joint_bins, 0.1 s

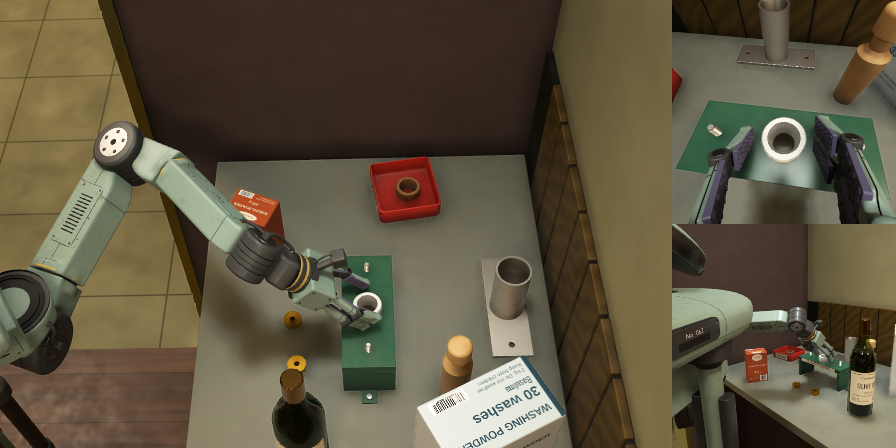R joints -36 107 75 118 107 72 -63, 742 -257 120, 63 -31 -71, -44 -90 0, 66. Torso joints 603. Base. Camera 300 -946 1442, 30 52 -80, 84 -55 -4

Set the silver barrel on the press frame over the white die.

126 130 124 130 124 130 128 140 128 128 128 128
